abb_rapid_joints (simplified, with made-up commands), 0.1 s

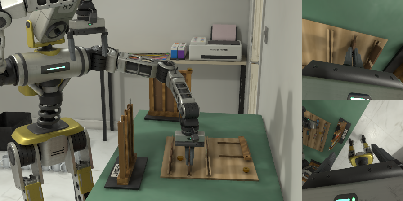R joints 142 6 -100 77 -39 98 -109, 340 31 489, 0 0 -100, 0 -100 0, 110. L joints 73 53 -91 75 -96 73 -18, 496 357 50, 0 0 -100, -66 -75 0, 5. Torso joints 472. Base. Camera 1604 -609 762, -78 55 -30, 58 81 -1
T_ROB_R: MoveAbsJ [142.3,5.7,-99.8,77.3,-38.6,98.4,-109.1], v10, fine, tool0;
T_ROB_R: g_MoveTo 110.0;
T_ROB_L: MoveAbsJ [72.6,53.0,-91.4,75.3,-96.4,72.5,-17.7], v10, fine, tool0;
T_ROB_L: g_MoveTo 5.1;
Set_torso [472.3];
Set_base [0.0,0.0,0.0];

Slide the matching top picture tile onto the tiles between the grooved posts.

T_ROB_R: MoveAbsJ [142.3,5.8,-99.8,77.3,-38.6,98.4,-109.1], v10, fine, tool0;
T_ROB_L: MoveAbsJ [75.0,54.5,-90.6,78.1,-96.0,75.7,-16.8], v150, fine, tool0;
T_ROB_L: g_MoveTo 5.4;
